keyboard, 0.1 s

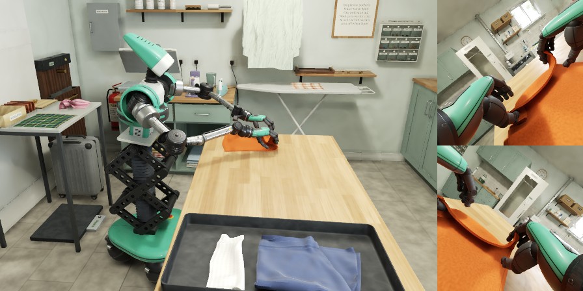R 276 698 1800, 55 83 9, 82 -56 15, 36, tips 15 22 124, 21 74 126, 4 72 125, -13 73 122, -28 74 109. L 279 696 1972, 53 82 -23, -75 57 34, 36, tips 15 -21 125, 21 -73 125, 4 -73 125, -13 -73 122, -28 -75 109. Base. Camera 879, 0 37 93, 100 0 0

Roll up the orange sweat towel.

R> a5 r1 s2 j1 index 0 -1 0 L> a5 r1 w2 z8
